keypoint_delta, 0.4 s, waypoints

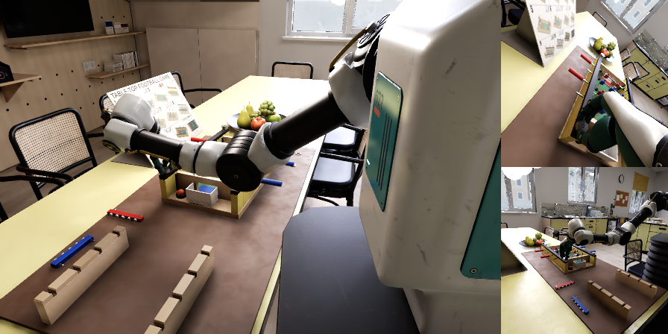R -247 418 837, 0 100 0, 40 0 92, 16, tips 12 32 124, 24 61 124, 6 64 125, -10 41 57, -21 40 53. Base. Camera 1286, 0 45 90, 100 0 0

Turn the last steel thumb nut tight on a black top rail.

R501500499502499518500499482t508530487i498489496m499484493r500500499l500500499 B500500500
